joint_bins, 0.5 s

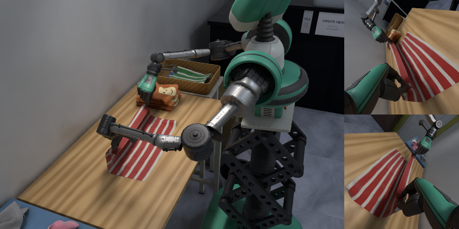R joints 64 25 -63 78 83 -64 -54, 545 -3 112, 17 0 -98, -3 100 0, 0, tips 16 40 122, 17 55 123, 7 45 63, -10 43 56, -22 42 51. L joints 43 61 -36 78 105 -71 -93, 529 361 113, 30 0 -96, -6 100 -2, 0, tips 16 -41 123, 17 -55 124, 6 -45 63, -10 -43 56, -22 -42 51. Torso joints 280. Base. Camera -97 1294 978, 31 -78 -55, -93 -35 -3

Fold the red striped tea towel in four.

116 141 126 158 125 126 148 0 128 128 128 128 128 128 128 128 128 128 128 128 128 128 128 110 145 129 149 137 123 141 0 128 128 128 128 128 128 128 128 128 128 128 128 128 128 128 128 128 128 128
